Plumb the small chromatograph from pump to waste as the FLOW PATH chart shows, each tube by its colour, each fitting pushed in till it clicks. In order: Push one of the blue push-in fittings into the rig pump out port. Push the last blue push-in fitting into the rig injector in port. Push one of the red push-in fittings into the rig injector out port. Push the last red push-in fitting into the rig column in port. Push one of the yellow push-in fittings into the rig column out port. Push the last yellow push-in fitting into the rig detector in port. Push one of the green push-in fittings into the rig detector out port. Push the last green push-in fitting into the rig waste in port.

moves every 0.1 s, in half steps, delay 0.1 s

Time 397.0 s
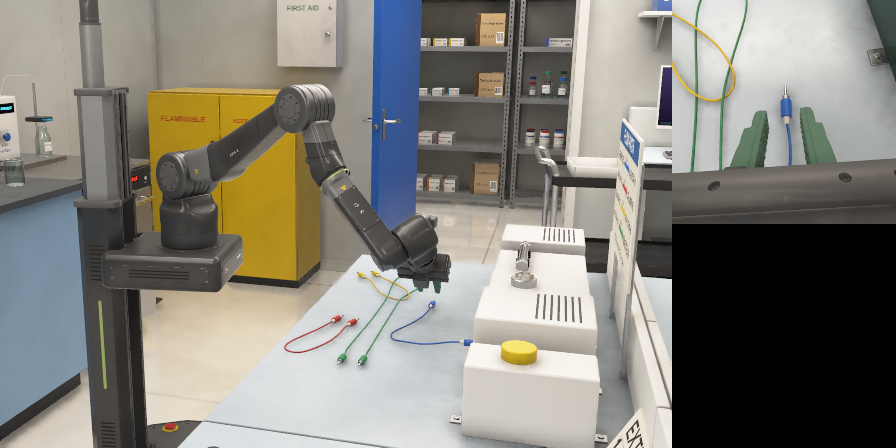C513 R554641675523570568595500468028e481537667

R511536531500506500500
R507532522
R504526514
R501520507
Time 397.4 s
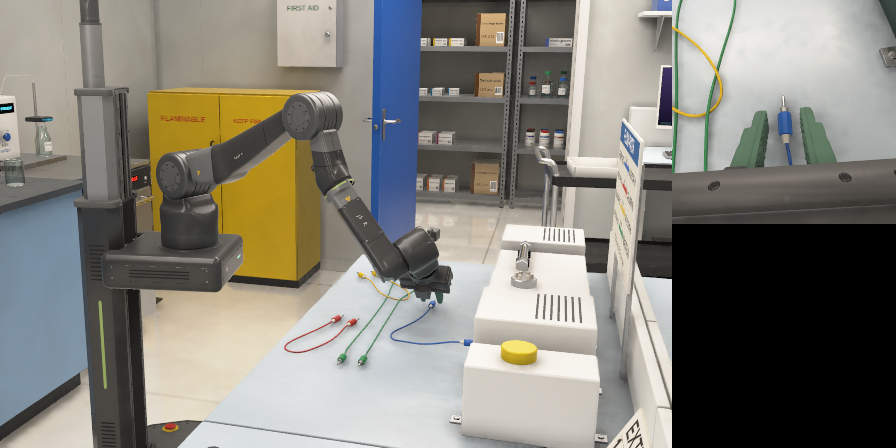C513 R556649681525569568594501465028e485541669

R498512504
R499506502
R499500502
hold
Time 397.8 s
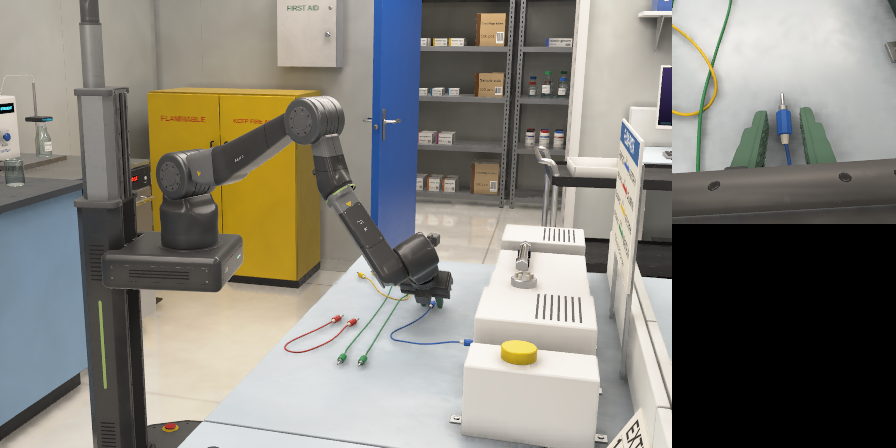C513 R556651681525569568594500465028e487543669

R499500502500500500472
hold
hold
hold
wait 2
